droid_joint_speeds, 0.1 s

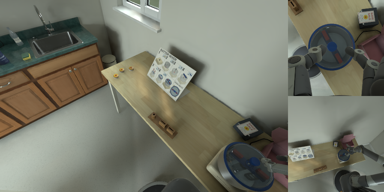R joints 104 49 101 132 -47 52 36, 468 -47 341, 31 39 -87, 82 -58 3, 46, tips 0 -36 176, 30 123 158, 0 33 178, -30 124 158. Torso joints 885. Base. Head 48 51. Camera -9 214 908, 42 47 -78, 74 -67 0

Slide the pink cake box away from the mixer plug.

[-0.01, -0.01, 0.00, 0.00, 0.00, -0.01, 0.01, 0.70, 0.000, 0.000, 0.000, 0.000, 0.000, 0.000, 0.000, 0.000, 0.000, 0.000, 0.000, 0.000, 0.000, 0.000, 0.000, -0.12, 0.00, 0.00]
